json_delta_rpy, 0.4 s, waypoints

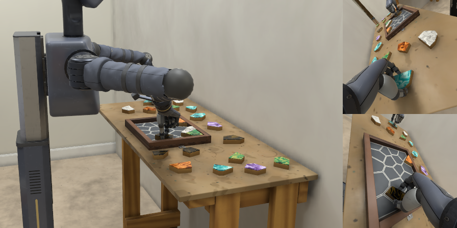R 380 -53 34, 0 0 -100, 56 83 0, 18, tips 15 23 125, 15 67 126, 7 45 64, -10 42 58, -22 41 52. L 452 529 20, 0 -1 -100, -19 98 -1, 28, tips 15 -16 124, 15 -75 125, 6 -44 69, -10 -40 61, -21 -39 55. Base. Camera -54 -1759 623, 25 93 -28, 97 -26 1

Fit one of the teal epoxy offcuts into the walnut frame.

{"right": {"position": {"x": 0.5, "y": 0.6, "z": 5.8}, "grip": 0.23, "thumb": {"thumb_x": -0.2, "thumb_y": -3.8, "thumb_z": 0.0}, "index": {"index_x": 0.2, "index_y": 3.3, "index_z": 0.1}, "middle": {"middle_x": 0.0, "middle_y": 0.1, "middle_z": 0.0}, "ring": {"ring_x": -0.1, "ring_y": 0.1, "ring_z": -0.1}, "little": {"little_x": 0.6, "little_y": -0.8, "little_z": 0.5}}, "left": {"position": {"x": 0.4, "y": -38.4, "z": 46.7}, "rotation": {"roll": -0.8, "pitch": -0.7, "yaw": 0.5}, "grip": 0.14, "thumb": {"thumb_x": 0.2, "thumb_y": -7.9, "thumb_z": -0.8}, "index": {"index_x": 1.3, "index_y": 6.8, "index_z": -0.7}, "middle": {"middle_x": 0.0, "middle_y": 0.0, "middle_z": -3.9}, "ring": {"ring_x": -0.9, "ring_y": -0.1, "ring_z": -2.3}, "little": {"little_x": 0.2, "little_y": -0.4, "little_z": -1.4}}, "base": {"forward": -0.1, "left": 0.0, "turn_left": 0.0}}
